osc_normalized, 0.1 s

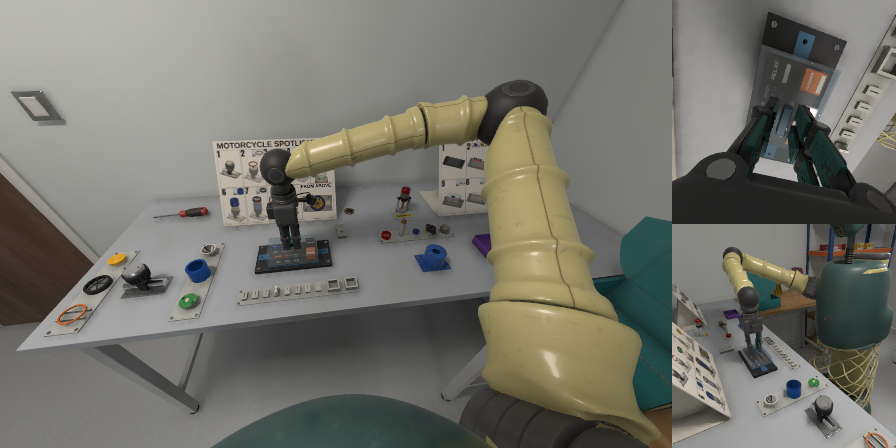R 637 -73 74, -1 0 -100, -98 21 1, 24. Base. Head -20 39. Camera 131 -30 533, 73 -27 -63, -34 -94 0

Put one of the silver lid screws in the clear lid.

[0.004, -0.029, 0.038, 0.000, 0.000, 0.063, 0.58, 0.000, 0.000, 0.000, 0.000, 0.000]
